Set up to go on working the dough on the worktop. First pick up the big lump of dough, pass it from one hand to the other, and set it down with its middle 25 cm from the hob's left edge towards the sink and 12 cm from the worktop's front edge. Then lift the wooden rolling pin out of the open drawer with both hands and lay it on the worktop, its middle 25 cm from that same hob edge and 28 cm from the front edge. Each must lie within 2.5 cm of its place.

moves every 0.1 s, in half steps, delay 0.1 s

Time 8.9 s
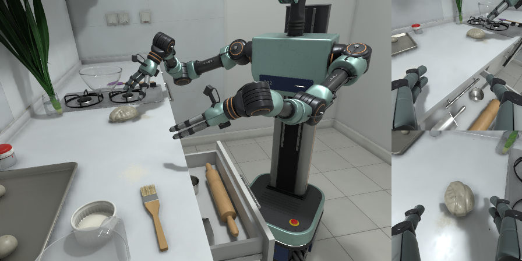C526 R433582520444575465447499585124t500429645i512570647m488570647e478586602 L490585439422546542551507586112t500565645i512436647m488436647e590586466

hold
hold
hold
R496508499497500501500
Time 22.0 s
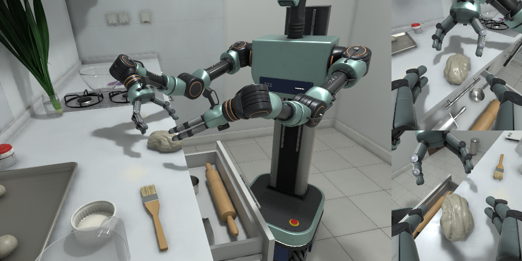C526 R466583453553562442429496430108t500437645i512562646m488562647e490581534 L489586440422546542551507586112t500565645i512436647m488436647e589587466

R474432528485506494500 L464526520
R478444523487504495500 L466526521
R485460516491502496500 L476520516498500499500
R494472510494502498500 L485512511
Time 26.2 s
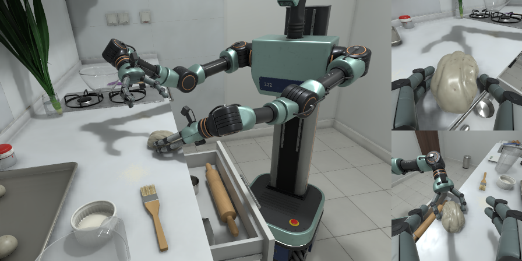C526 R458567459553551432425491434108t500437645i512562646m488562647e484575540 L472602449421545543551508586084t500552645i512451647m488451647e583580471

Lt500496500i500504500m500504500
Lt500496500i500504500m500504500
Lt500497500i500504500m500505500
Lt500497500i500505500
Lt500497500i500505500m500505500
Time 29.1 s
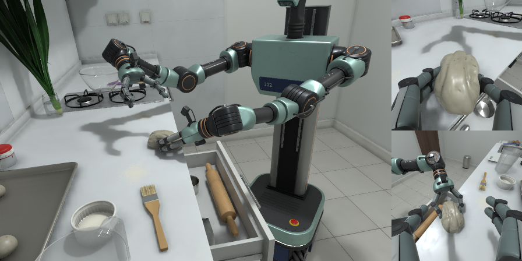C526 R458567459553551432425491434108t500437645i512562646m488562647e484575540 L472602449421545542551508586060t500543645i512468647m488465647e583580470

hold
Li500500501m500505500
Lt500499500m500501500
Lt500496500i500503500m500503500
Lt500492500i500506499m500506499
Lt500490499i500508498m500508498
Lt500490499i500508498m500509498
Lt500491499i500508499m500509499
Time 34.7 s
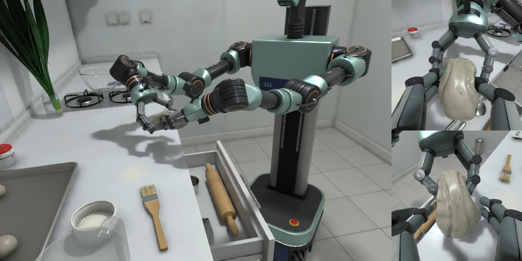C526 R470585451557563447432500427086t500446645i512549646m488550646e491579532 L476582446422545544551505586031t500528645i512480646m488480646e584574468

Rt500504500i500494500m500495500
Rt500504500i500495500m500495500
Rt500504500i500495500m500495500 Lt500492498m500506498
Rt500504500i500495500m500495500 Li500506498
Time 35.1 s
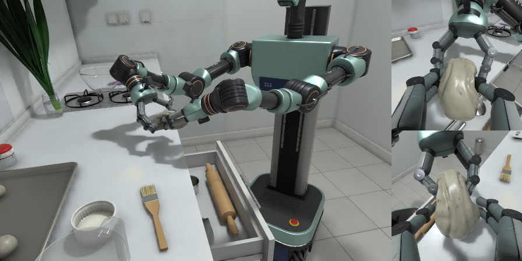C526 R470585451557563447432500427076t500451645i512543646m488545646e491579532 L476582446422545544551505586031t500528645i512481646m488480646e584574468

Rt500504500i500495500m500495500
Rt500504500i500495500m500495500
Rt500505500i500495500m500495500
Rt500505500i500495500m500495500
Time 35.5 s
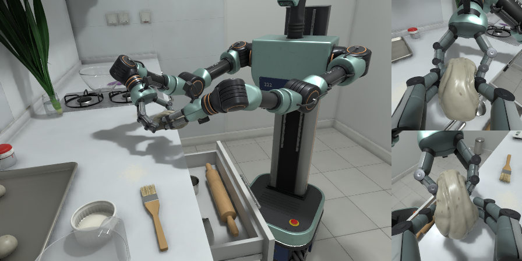C526 R470585451557563447432500427067t500455645i512538646m488542647e491579532 L476582446422545544551505586030t500528645i512481646m488481646e584574468

Rt500505500i500495500m500495500
Rt500505500i500495500m500495500 Lm500506499
Rt500505500i500495500m500495500
Rt500505500i500495500m500495500
Rt500505500i500495500m500495500 Lt500492499
Rt500505500i500495500m500495500
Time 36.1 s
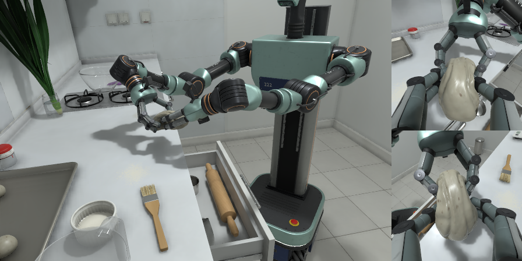C526 R470585451557563447432500427056t500461646i512531647m488538647e491579532 L476582446422545544551505586028t500527645i512482646m488481646e584574468

Rt500505500i500495500m500495500
Rt500505500i500495500m500495500 Lt500492498i500506498m500506498
Rt500505500i500494500m500495500
Rt500505500m500494500 Lt500492498
Rt500500499i500494499m500494499
Ri500493499m500494499
Rm500494499
Rt500501500i500494499 Li500505499
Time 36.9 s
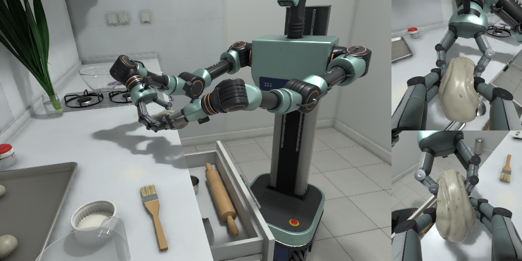C526 R470585451557563447432500427050t500462645i512526647m488533647e491579532 L476582446422545544551505586026t500526645i512483646m488482646e584575468

Rt500500501i500494499m500494499 Lm500506499
Ri500494500m500494500
Ri500494500 Lt500492498i500505499
Rt500501500i500494500m500495500 Lm500506498
Ri500492499m500494499 Lt500491498i500505498
Rm500493499
Rt500500499i500492498
Ri500497499m500494500
Rm500494500
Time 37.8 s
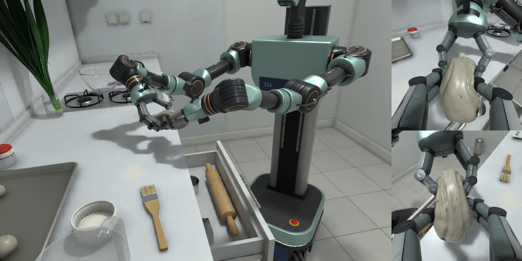C526 R470585451557563447432500427047t500460645i512520648m488527647e491579532 L476582446422545544551505586024t500525645i512485646m488484646e584575468

Rm500493499
Rm500492499
Rm500492499
hold
Rt500502500i500496499m500496499
Rt500506500i500494498m500494498
Rt500510499i500491497m500492497
Rt500510499i500491497m500491497 Li500504499
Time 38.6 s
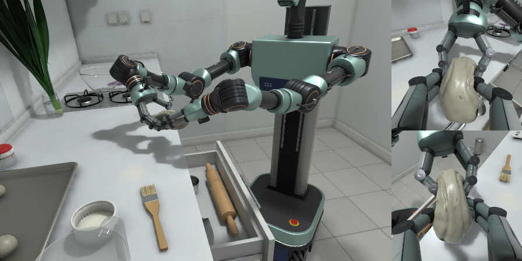C526 R470585451557563447432500427044t500460645i512520647m488524648e491579532 L476582446422545544551505586023t500525645i512485646m488484646e584575468

Rt500509499i500491498m500491498
Ri500491498m500491498 Lm500505499
Rt500507499i500491498m500491498 Li500504499
Rt500507499m500491498 Lt500492498
Rt500507499i500491498m500491498
Rt500507499m500491498 Lt500500499i500494501m500495501
Rt500507499 Lt500515501i500477502m500478502
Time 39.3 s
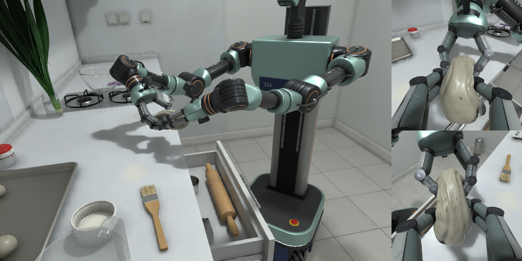C526 R470585451557563447432500427032t500467645i512515647m488519647e491579532 L476582446422545544551505586022t500524645i512486646m488486646e584575468

Ri500491497m500491497 Lt500525500i500468501m500469501
Rt500508498 Lt500524500i500471500m500471500
Rt500508499m500492498 Lt500519499i500482499
Lt500507500
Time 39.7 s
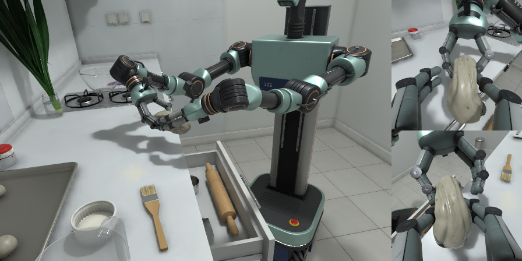C526 R470586451557563447432500427029t500468645i512513647m488517646e491579532 L476582446422544544551505586070t500546646i512459648m488459648e584574468

Lt500501500
Ri500492498m500492498 Lt500498500
hold
Rt500508498
Ri500492497m500492498
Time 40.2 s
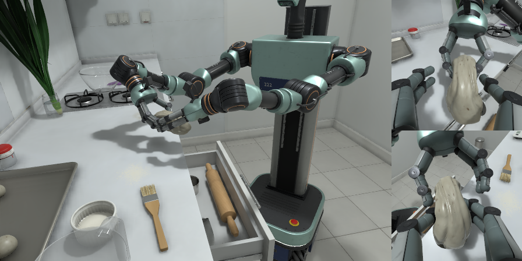C526 R470585451557563447432500427026t500469645i512511647m488514647e491579532 L476582446422545544551505586084t500551645i512451647m488451647e584574468

Rt500509498
R504496501
hold
Ri500492497
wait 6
L506498500
Rm500493497 L514496497
R503494503 L528492490
R496492509500502500500m500493498 L547488480
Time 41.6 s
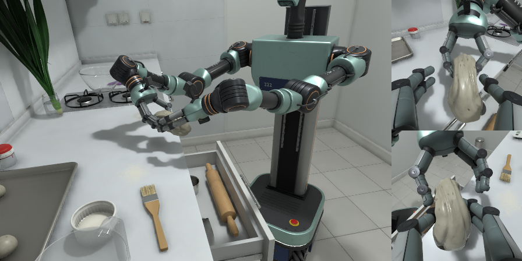C526 R470585451557563447432500427024t500470645i512509647m488513646e491579532 L476582446422545544551505586084t500551645i512451647m488451647e584575468

R487488516500504500500 L562486473
R472484532500508500500 L568486471
R460478546500510500500t500508499 L565486472
R452480565500510500500 L554488479
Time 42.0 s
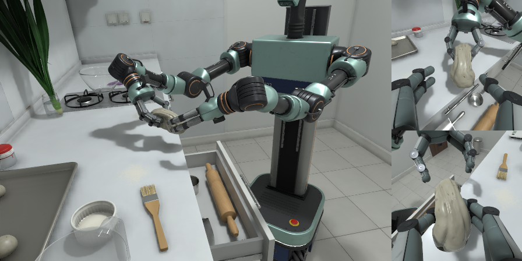C526 R466584454555563445430500429023t500470645i512509647m488512646e489579534 L488580440422544543551505586084t500551645i512450647m488451647e588583465

R452486578500512500500i500493497 L543490485
R456496583500512500500t500508498 L527494492
R459500587502512501500i500492497 L517496494
R463504582502510501500 L510496497
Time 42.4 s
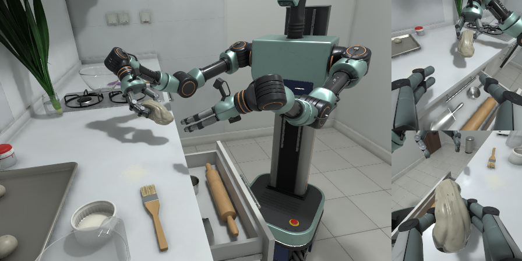C526 R455582470550563441424500436023t500471645i512509647m488512646e483583546 L497578436422545543551505586084t500551645i512450647m488451647e592587462

R464508578500510500500t500508498
R469512567500508500500
R471516555500506500500
R479518541500504500500
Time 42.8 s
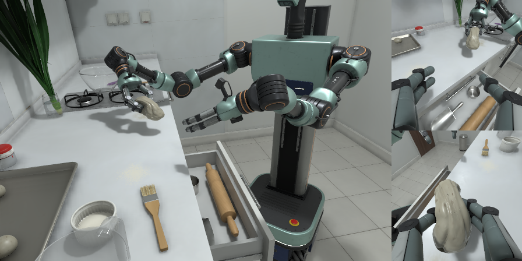C526 R446584486545564437419500442022t500471645i512508646m488512646e478587561 L498578435422545544551505586084t500551645i512450647m488451647e593587462

R485516531
R493508519502502501500
R498502510
R502498505
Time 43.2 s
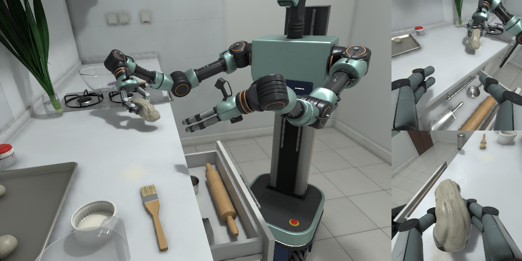C526 R442589493543564437417500444021t500471645i512508646m488512646e477588567 L497578435422545544551505586084t500551645i512450647m488451647e593587462

hold
hold
Rm500494498
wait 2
Rm500494498
hold
L503496499
hold
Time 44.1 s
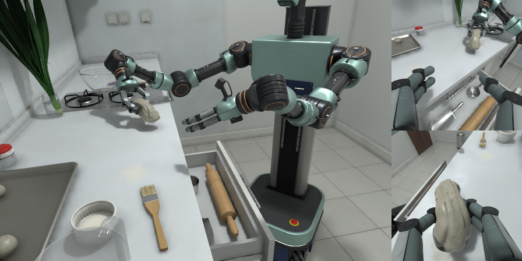C526 R442589494543565437417500444021t500471645i512508646m488511646e477588568 L497578435422545544551505586084t500551645i512450647m488451647e593587462

hold
hold
R502498501
R500502500
R499504497
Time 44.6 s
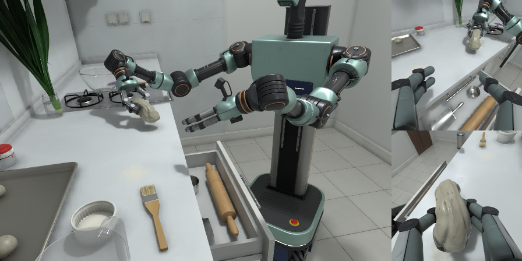C526 R442589494543565437417500444020t500471645i512508646m488511646e477588567 L497578435422545544551505586084t500551645i512450647m488451647e593586462

R499506497
R498506499
R498506499
R499504497m500494498
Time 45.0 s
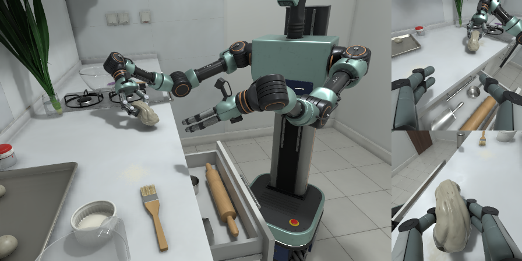C526 R441591493543564437417500444020t500472645i512508646m488511646e477588567 L497578435422545544551505586084t500551645i512450647m488451647e593587462

R501506498
R502506501
R503506503
R504506501
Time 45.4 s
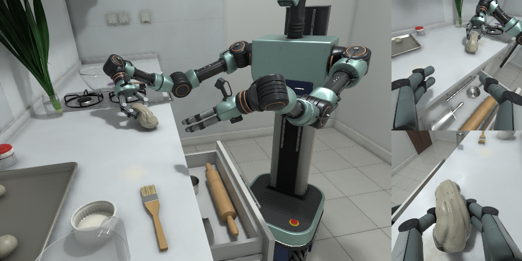C526 R440593492543564437417500444020t500472645i512508646m488510646e477588566 L497578435422545544551505586084t500551645i512450647m488451647e593587462

R504506501
R504508501
R504506501
R504506501
